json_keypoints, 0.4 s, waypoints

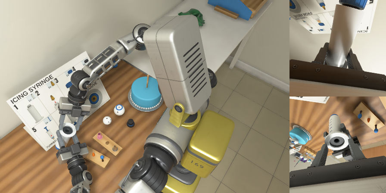R 428 173 1095, 4 52 -85, -64 -64 -42, 54. L 449 187 1050, 83 -54 16, 44 80 41, 45. Base. Camera -20 452 1915, 26 -55 -79, -86 -50 6
{"right": {"points": [423.5, 110.8, 1197.4, 451.8, 197.0, 1110.6, 404.2, 149.3, 1079.4]}, "left": {"points": [349.6, 250.9, 1030.8, 463.2, 212.4, 1063.3, 434.8, 160.6, 1037.0]}, "base": [0.0, 0.0, 0.000]}

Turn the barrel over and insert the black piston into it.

{"right": {"points": [421.9, 109.7, 1201.1, 450.3, 196.0, 1114.4, 402.7, 148.3, 1083.1]}, "left": {"points": [349.5, 251.0, 1030.7, 461.0, 208.6, 1061.2, 436.9, 164.8, 1038.9]}, "base": [0.0, 0.1, 0.000]}
